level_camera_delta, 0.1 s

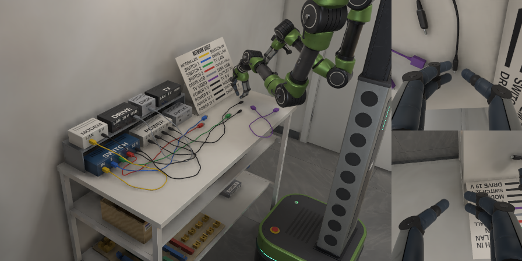R 409 794 2080, -36 90 26, -58 0 -82, 25, tips 0 -21 146, 12 20 146, -12 21 147. L 258 929 1924, 7 100 5, -69 1 73, 15, tips 0 17 145, 12 -16 146, -12 -15 146. Base. Camera 1764, 2 51 86, 100 -3 0

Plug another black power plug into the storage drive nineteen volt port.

R500500500500500500501t500500500i500500500m500500500 L498505500500500500505t500503501i500498501m500498501 B500500500
